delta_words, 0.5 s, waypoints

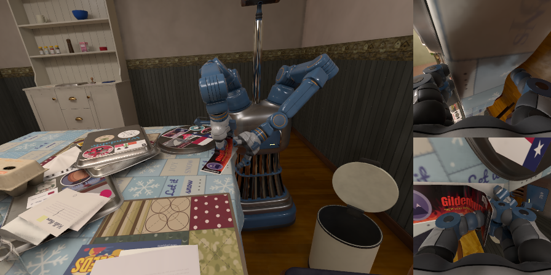R 46 279 636, 15 92 37, 33 -40 85, 0, tips 0 -7 106, 15 12 106, -15 9 109. L 86 367 691, -82 52 -25, 50 86 15, 92, tips 0 57 116, 15 -58 117, -15 -58 117. Camera 1092, -2 38 93, 100 6 0

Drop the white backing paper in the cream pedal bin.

R left 13 up 22 near 23 tipnear 8 tipleft 3t500506495i501493493m501491493 L right 1 down 5 away 1 tipright 1 close 15t500500500i500508501m500507501
